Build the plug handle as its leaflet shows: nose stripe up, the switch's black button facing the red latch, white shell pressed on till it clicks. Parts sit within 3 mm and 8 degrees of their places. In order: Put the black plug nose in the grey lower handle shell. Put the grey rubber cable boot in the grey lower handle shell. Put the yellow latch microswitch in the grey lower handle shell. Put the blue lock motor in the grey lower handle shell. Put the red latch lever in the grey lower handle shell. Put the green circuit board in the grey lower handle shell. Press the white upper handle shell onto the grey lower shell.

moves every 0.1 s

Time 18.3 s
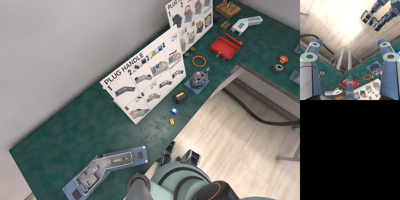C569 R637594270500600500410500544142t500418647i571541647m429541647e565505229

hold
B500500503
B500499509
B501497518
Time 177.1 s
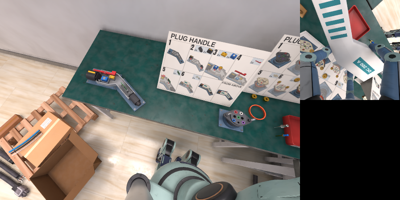C569 R684616277500600500400500493091t500447647i552529646m459524646e604529244

R438498518t502511499
R437499520t502511499
R438499521t502511499
R437499520t502511499
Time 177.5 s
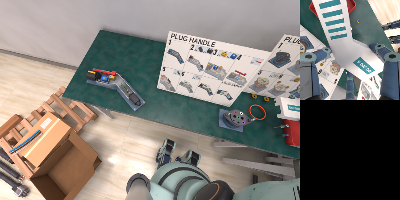C569 R654616287501600500400501493091t500447647i552529646m459524646e587517244

R436499520500501502500t502511499
R437499520t502511499
R439499520t502511499
R439499520t502511499
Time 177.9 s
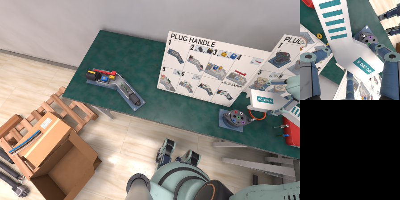C569 R629616294500600500400500494091t500447647i552529646m459524646e573511241

R440499519t502511499
R439499518t502511499
R439499518t502510499
R440499519t502510499
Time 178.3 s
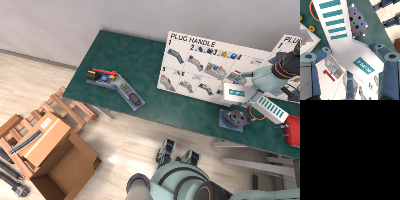C569 R599616303500600500400500494091t500447647i552529646m459524646e564508238

R439501520t502511499
R437501521t502511499
R439501520t502511500
R442502520t502510500
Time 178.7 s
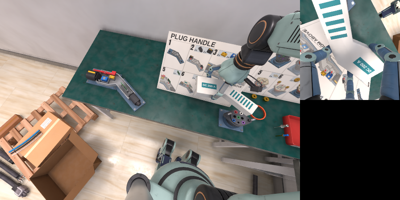C569 R573616311500600500400500494091t500447647i552529646m459524646e559507239

R441502520t502510499
R440501520t502511499
R440500520501500502500t502511499
R441500520t502510499i465482494m523500496
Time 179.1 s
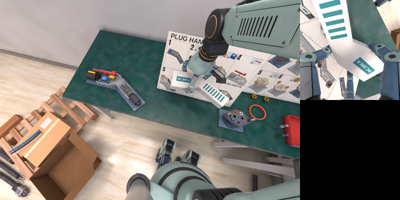C569 R547617319500600500400500494091t500447647i552529646m459524646e555509245

R440499520t502510499
R438498520t502510499
R437498520t502510499
R438499520t502510499
